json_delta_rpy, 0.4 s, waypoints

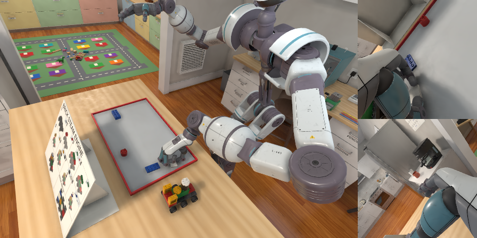R 628 -411 457, 53 81 -25, 82 -57 -9, 119, tips 21 -14 152, 30 130 154, 6 130 155. L 559 254 8, -2 23 -97, -100 -7 0, 13, tips 24 -33 133, 26 -80 135, 9 -55 92. Base. Camera 766 741 783, -29 -68 -67, -95 30 10

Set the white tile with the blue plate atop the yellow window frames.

{"right": {"position": {"x": 0.1, "y": 0.1, "z": 0.2}, "thumb": {"thumb_x": -0.1, "thumb_y": 0.1, "thumb_z": 0.0}}, "left": {"position": {"x": 0.4, "y": 0.4, "z": 4.2}, "rotation": {"roll": 0.1, "pitch": 0.2, "yaw": -0.1}, "grip": 0.00, "thumb": {"thumb_x": -0.3, "thumb_y": -4.2, "thumb_z": -0.8}, "index": {"index_x": 0.6, "index_y": 4.6, "index_z": -1.8}, "middle": {"middle_x": 0.0, "middle_y": 0.0, "middle_z": -3.8}}, "base": {"forward": -0.1, "left": 0.0, "turn_left": 0.0}}
